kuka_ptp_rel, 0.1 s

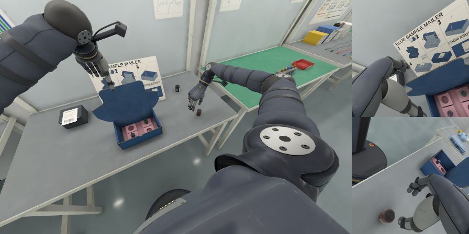R joints 66 69 -78 73 122 -84 -104, 464 -430 896, 0 1 -100, -17 98 1, 56, tips 15 11 124, 24 82 125, 7 82 125, -10 40 66, -21 39 59. L joints 95 8 -72 84 57 -98 68, 587 -46 1156, 0 0 -100, -100 0 0, 96, tips 15 12 123, 21 -106 124, 4 -106 125, -13 -107 122, -28 -104 102. Torso joints 715. Base. Camera 113 -43 1420, 52 -35 -78, -56 -83 0

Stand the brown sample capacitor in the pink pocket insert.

R: PTP_REL {A1 -0.35, A2 0.02, A3 0.20, A4 -1.66, A5 0.05, A6 -0.78, A7 -1.53}
R: GRIP(55.6)
